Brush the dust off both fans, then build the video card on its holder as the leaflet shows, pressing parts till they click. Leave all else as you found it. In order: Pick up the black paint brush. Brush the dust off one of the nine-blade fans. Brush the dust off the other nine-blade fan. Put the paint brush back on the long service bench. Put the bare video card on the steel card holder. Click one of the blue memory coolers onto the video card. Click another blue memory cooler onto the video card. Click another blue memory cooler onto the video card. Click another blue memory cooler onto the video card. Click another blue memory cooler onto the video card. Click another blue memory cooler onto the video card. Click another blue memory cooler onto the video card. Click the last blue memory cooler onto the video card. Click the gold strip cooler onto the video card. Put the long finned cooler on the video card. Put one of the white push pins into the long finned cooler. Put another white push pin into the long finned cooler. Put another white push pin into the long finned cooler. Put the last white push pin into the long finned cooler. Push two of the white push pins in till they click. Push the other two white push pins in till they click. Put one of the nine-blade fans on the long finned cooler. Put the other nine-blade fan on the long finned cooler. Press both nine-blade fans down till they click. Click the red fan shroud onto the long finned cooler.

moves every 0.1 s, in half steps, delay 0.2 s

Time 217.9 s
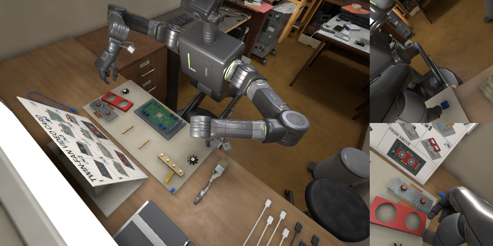C554 R425652417500600500434500425010t515529624i515564626m506544574r490540566l479539560e419620510 L543668350500600500435500424009t515471625i516436626m506456574r490460566l478460559e599618335

R501498501
L500500500
L499514499500502500500
L500530497500504500500t500496500i500503500
L500538497t500493500i500505500
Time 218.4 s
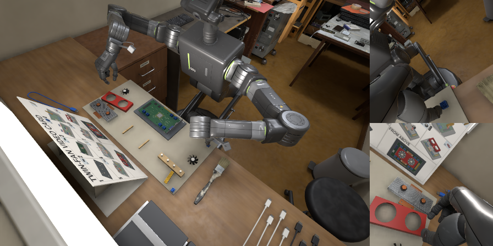C554 R425652417500600500434500425010t515529624i515564626m506544574r490540566l479539560e419620510 L543668350500600500435500424009t515471625i516436626m506456574r490460566l478460559e599618335

L500536500i500505500
L500524503t500494500i501506500
L501510501
L501504501t500493498i501507498m500500499r500500499
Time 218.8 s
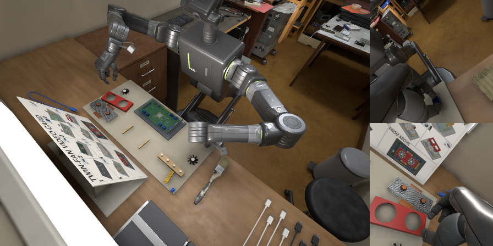C554 R425652417500600500434500425010t515529624i515564626m506544574r490540566l479539560e419620510 L542675349500600500434500425002t515466625i516440626m506456574r490460566l478460559e598621335

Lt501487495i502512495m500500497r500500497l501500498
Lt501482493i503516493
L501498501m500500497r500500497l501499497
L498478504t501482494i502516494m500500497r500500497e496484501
